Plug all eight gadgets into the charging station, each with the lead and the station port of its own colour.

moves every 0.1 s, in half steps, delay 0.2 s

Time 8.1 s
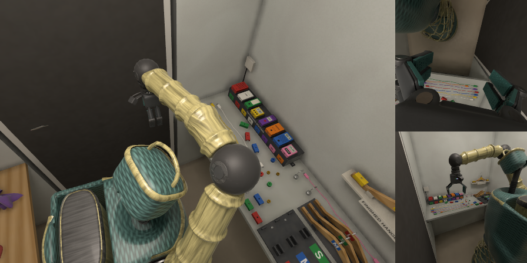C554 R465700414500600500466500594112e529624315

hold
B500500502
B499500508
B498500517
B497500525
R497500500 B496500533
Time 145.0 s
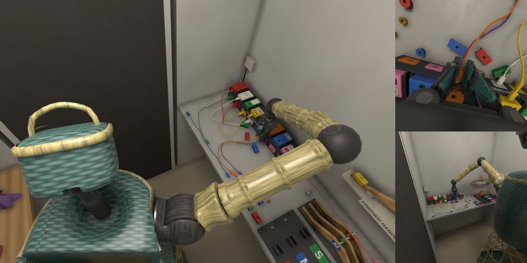C554 R606770445500600500453500588013e611642347

R509498505
R507496504
R509498505
R510498506e503506500
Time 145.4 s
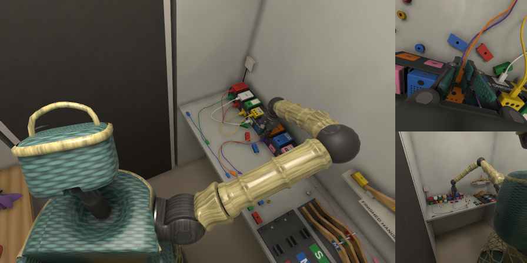C554 R609770446500600500453500588013e611643348

R513498509e503506500
R513498509e502504501
R512498508e502502501
R510498506503500497500e499498502
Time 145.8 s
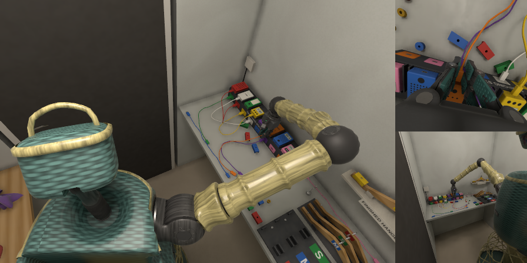C554 R610770447499600499453500589013e612644348

R505498504e497494500
R497500500e496490499
R496498499e496492499
Re498498499
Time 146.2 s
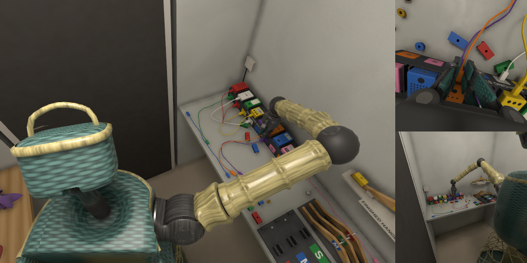C554 R610770447499600499454500589013e612645348

hold
hold
hold
hold
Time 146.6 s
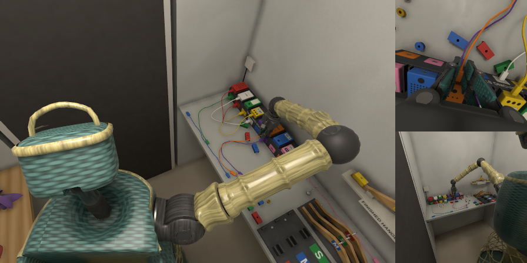C554 R610770447500600500454500589013e612644348

R498498499500500500517
hold
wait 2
R499486502
R499464502
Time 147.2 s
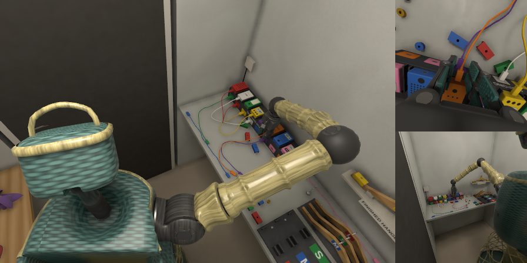C554 R610770447500600500454500589030e612644348

R485454487500506500516e491470479
R459462465500516500500e485456471
R442476448498526499500e479448472
R437488441498534499500e474446478
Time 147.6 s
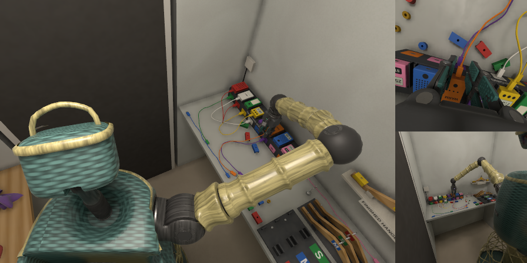C554 R609765446500600500455500589030e611640345

R438494440500538500500e458434491
R441498440500538500500e433416511
R444500439500538500500e413406528
R444500439499538502500e418420525
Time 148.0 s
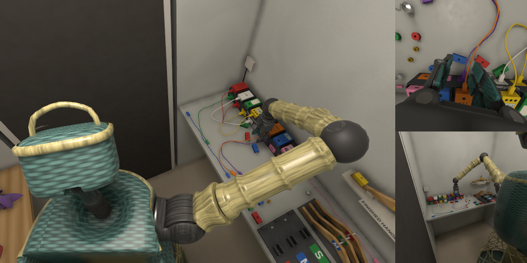C554 R597761434500600500477500597046e604627341

R444500439499538502500e434438512
R445500438499536502500e442450506
R444500439500536500500e441454508
R441500440500538500500e440456509
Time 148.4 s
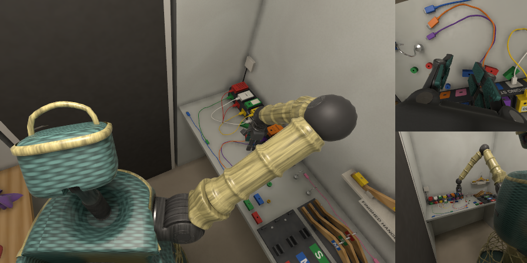C554 R585762421501600500505500600046e587610345

R442504438497538500500e439460516
R444512439499538502500
R452528446500536500500
R456544453500536500500
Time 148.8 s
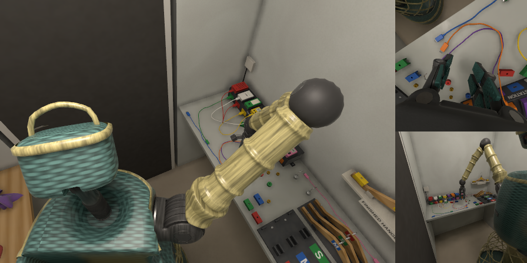C554 R573762408501600500533500594046e573600348

R468560467499534502500
R481570482499528502500
R495562490499518502500
R498540496500508500500
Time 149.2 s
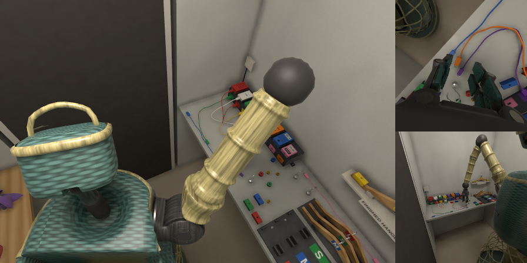C554 R563771398501600500557499582046e560598363

R498518499
hold
hold
hold
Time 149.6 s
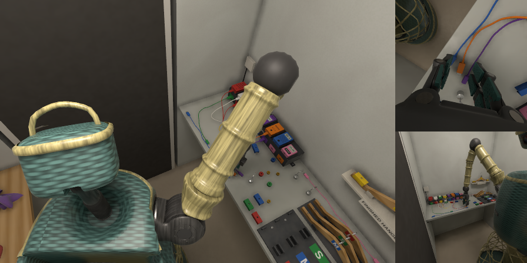C554 R563781397501600500564500577046e557604375

hold
hold
R502506501500512500477
R505514504500522500500
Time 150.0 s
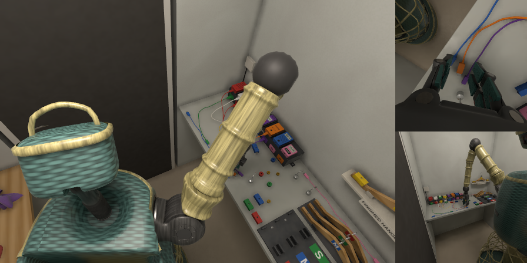C554 R563781397501600500564500577046e557605375

R506518505500526500500
R506520505502524501500
R502526501502516501500
R500532500
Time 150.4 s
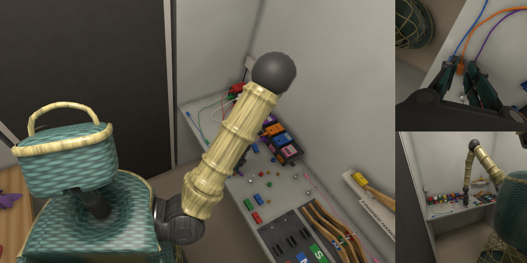C554 R564783397501600500573500568023e557607378

R499530502
R499524502
hold
R500504497500500500500
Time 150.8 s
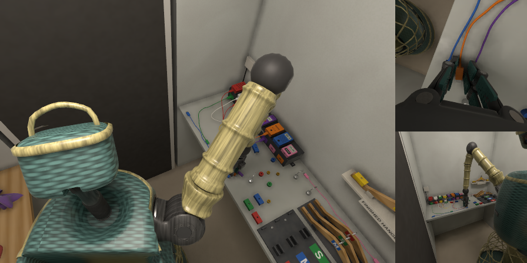C554 R564789398500600500578500563023e559612384

hold
hold
R500504500500500500490
R500504500500500500490
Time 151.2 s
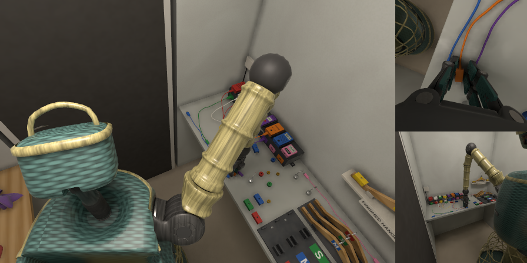C554 R564790398500600500578500563023e558613385

R500504500500500500481
hold
hold
hold
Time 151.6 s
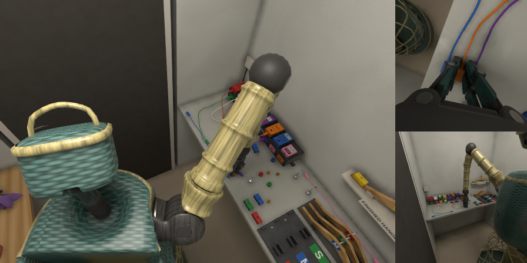C554 R564791398500600500578500563016e558613386

R500482500
R500446500e505454439
R504412498500498500500e509430400
R511394499500494500500
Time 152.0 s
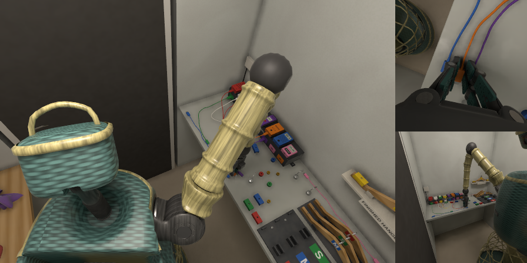C554 R564788398500600500578500563016e558612384

R521404502500486500500
R533428507497472500500
R545456509497464500500
R555472510500460500500e562508427
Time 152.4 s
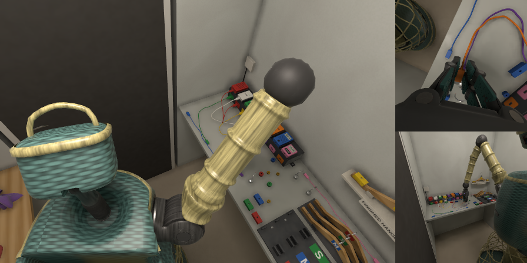C554 R567768398500600501573500568016e561598360

R559482511500460500500e564518437
R562490511500460500500e548520459
R561496512498462499500e527514484
R561498512500462497500e518512494
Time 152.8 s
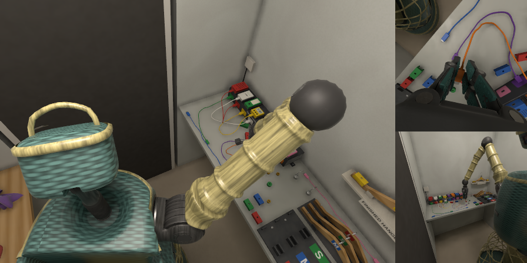C554 R579762400499600500550501587016e573598344

R559500511501462498500e516510500
R560502509501462498500e516512503
R562504511500460500500e516514506
R561506512500460500500e516518509
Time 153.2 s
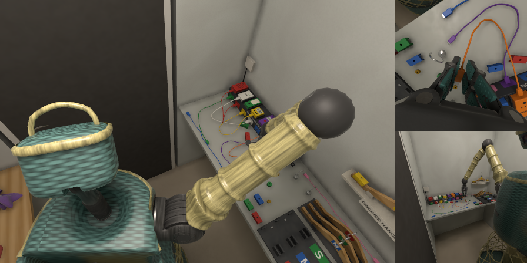C554 R593762402500600500523500597016e579602340

R561510512500460500500e517518511
R556516511501462498500e516520519
R552526510501462498500e518526526
R546534510501460498500e522530527
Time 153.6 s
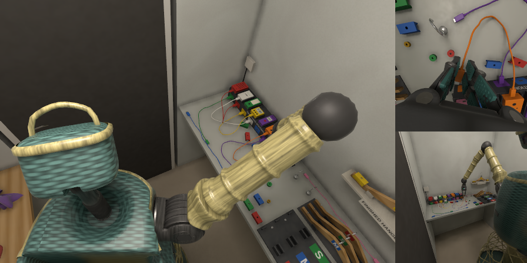C554 R606764405499600500493500600016e584606342

R538546508500460500500
R523556507500462500500
R516560506501470498500
R512558508501482498500
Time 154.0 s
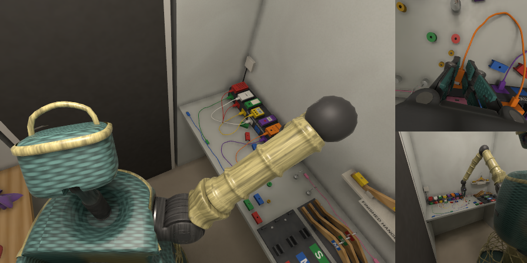C554 R615773407499600499465500594016e590613346

R513542509501492498500
R515524507
R513508506
R509502505
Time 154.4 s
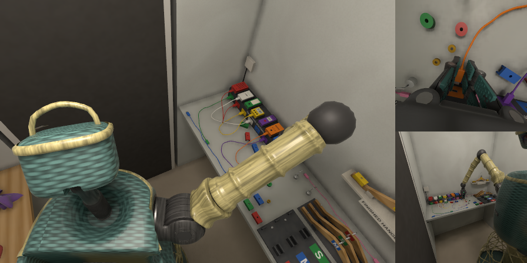C554 R619784409500600500454500589016e596622351

R505500504
hold
hold
hold
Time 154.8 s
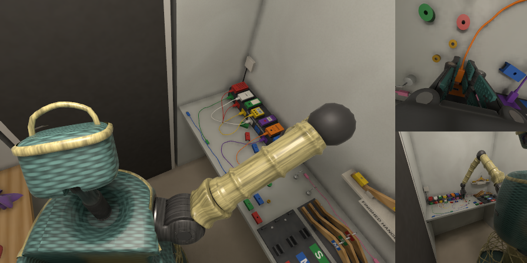C554 R621785410500600500454500589016e598624351

R505498507e507508495
R512500513
R515500513
R512500508
R509498505
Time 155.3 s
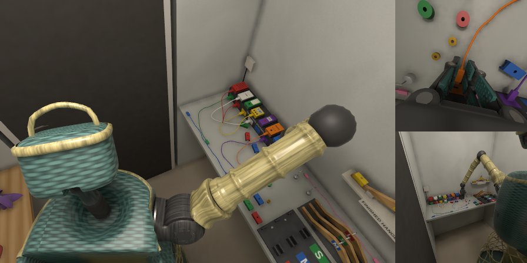C554 R622785411500600500454500589016e599626351

R507496504
R510498506
R512498508
R515498507
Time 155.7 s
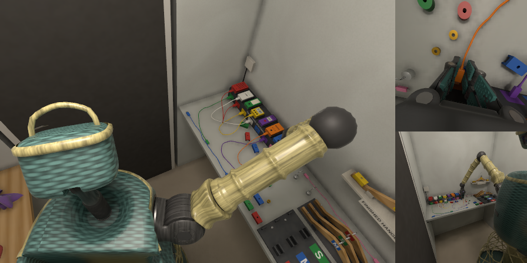C554 R624785413499600500454500589016e600627350

R518498510
R518498510
R519498511
R521500512
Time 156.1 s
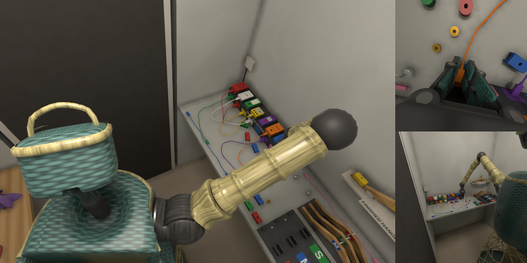C554 R626785413499600499454500589016e601629350

R519500511
R508500506
R497500500
R496500499502498494500
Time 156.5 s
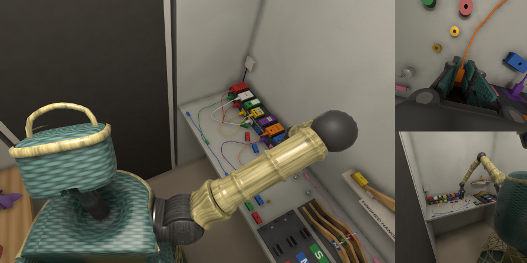C554 R626785413497600498454500589016e602630349

R496498499
hold
hold
R494498500500500500517
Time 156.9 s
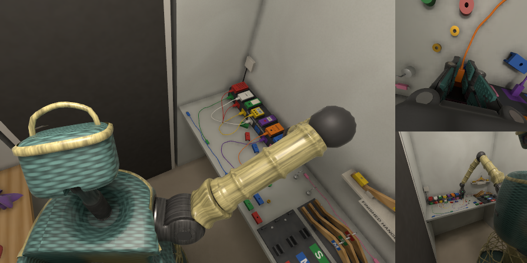C554 R626785413500600500453500589016e600627351

hold
R498498499
hold
R500486497e504496485
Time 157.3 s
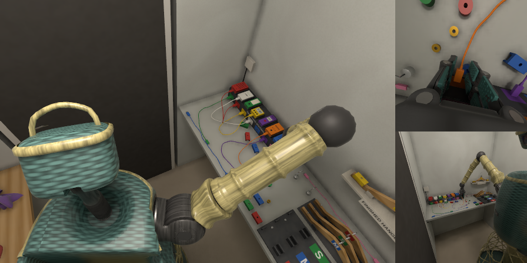C554 R626785414500600500454500589033e599627352

R498464499e498482475
R492438501500498500513e482462472
R482416500500492500500e457442482
R460412510500484500500e439432501
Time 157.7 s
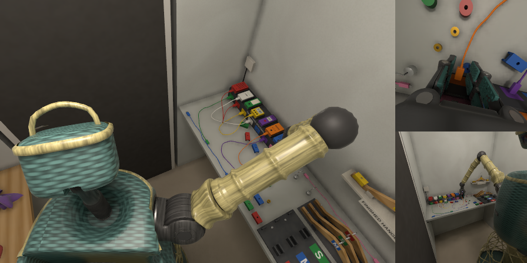C554 R626782413500600500453500588033e600625349

R435424527500476500500e439442516
R417448542498470499500e455466522
R408472553497468500500
R408490559499468502500
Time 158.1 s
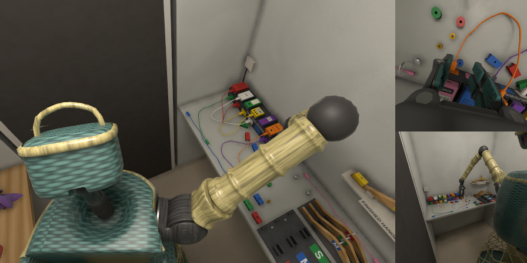C554 R619765416500600500444500583046e587612348

R413502560502468501500
R418506559500470503500
R418506559500470503500e482508543
R410500560500468500500e481508541
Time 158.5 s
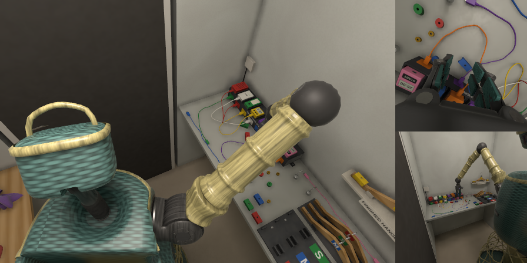C554 R598761428501600500426501567046e580609356

R404498560500468500500
R407498560502468501500
R411498561502468501500
R413500560502468501500
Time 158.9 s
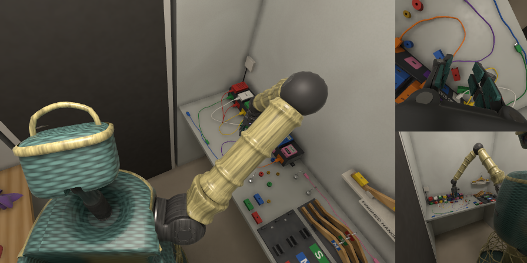C554 R580762441501600499412501548046e575610366

R410500560502470501500e474514546
R410500560502470501500e477518546
R411500558502468501500e473518548
R410500560502468501500e470520548
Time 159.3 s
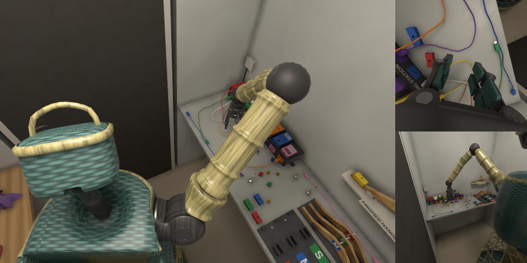C554 R561762454501600499403501526046e568613377

R411500561500468500500
R410500560500468500500
R410498560502470501500
R411498558502470501500
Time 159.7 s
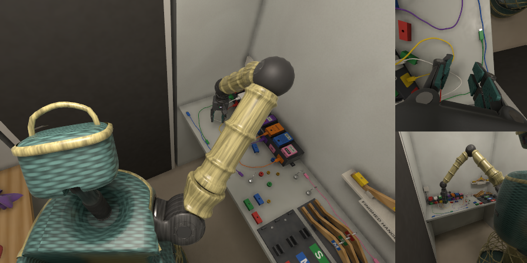C554 R542762467501600499400501502046e560617388

R411500558502468501500e470530545
R411506558500468503500
R414516558500470503500
R425536552502472501500
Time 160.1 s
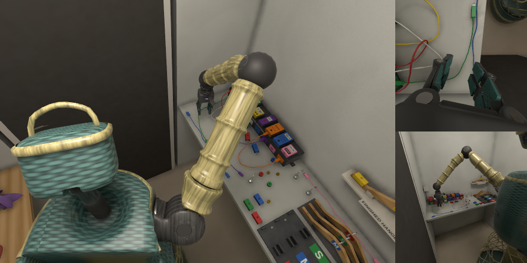C554 R522762480501600499402501479046e552622398

R439564540501472498500
R464576524500480500500
R484570510502490501500e492548535
R499548502
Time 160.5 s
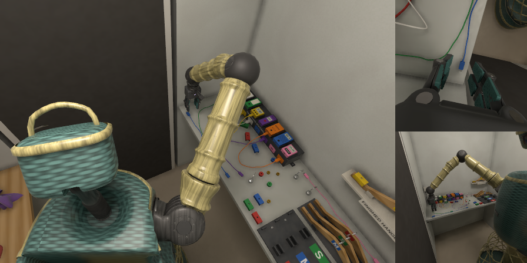C554 R506770491501600499409500458046e543632410

R503524497
R500508500
hold
hold
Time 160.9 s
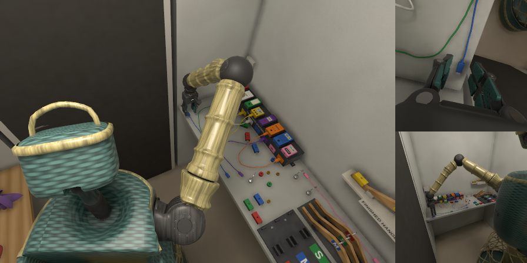C554 R504781492500600499411500454046e541639415

hold
hold
hold
R501514493500500500477
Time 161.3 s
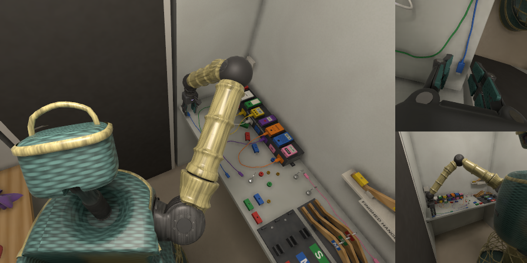C554 R504781492500600500411500454046e541639415

R502528488
R501536493
R500534500
R500528500
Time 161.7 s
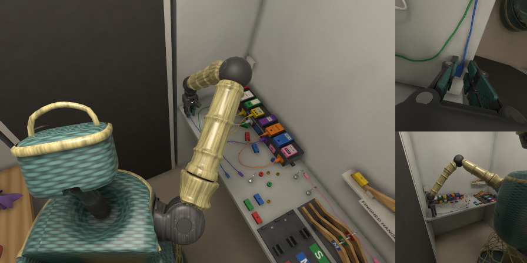C554 R504785491500600499411500454023e541640416

R498520499
R498510499
hold
hold
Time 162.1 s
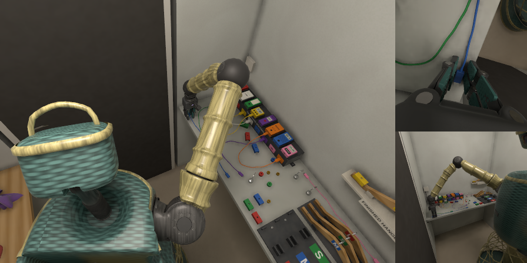C554 R504791491500600500411500454023e540644418

R500504500500502500490
R500504500500502500490
R500504500500500500490
R497502500500500500492
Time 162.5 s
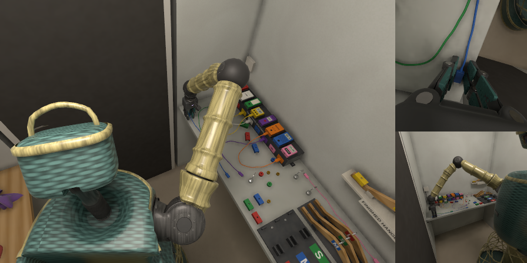C554 R504791491500600500411500455018e540644418

R497502500500500500492
R500502500500500500492
R500482500
R500446500500504500500e510470479
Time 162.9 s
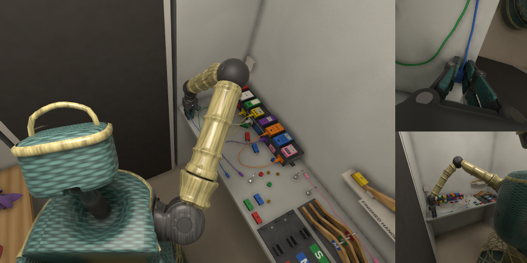C554 R504791491500600500411500455016e540644418

R501414498500514500500e510448467
R505400494498526499500e504438461
R520406488498534499500
R541422482498538499500
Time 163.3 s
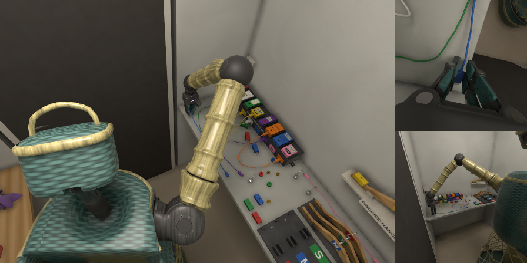C554 R505778491500600500408500462016e541638414

R563442475500538500500
R578464467500538500500
R586484463500538500500
R589496463498538499500e541482464
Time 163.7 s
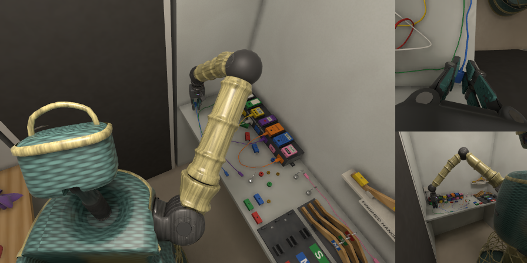C554 R515763486500600500401500488016e544624404

R589500463498538499500e540486466
R590500461500538500500
R588498462500538500500
R588498462498538499500
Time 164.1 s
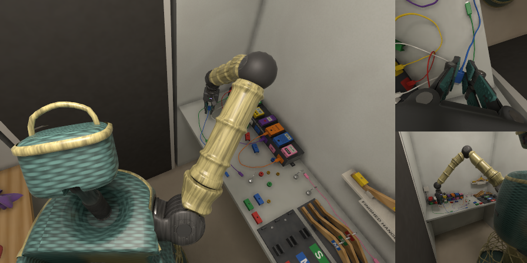C554 R534762478500600500401500517016e552620396

R588500462498538499500
R589498463498538499500
R588498462498538499500e529492469
R588500462500538500500
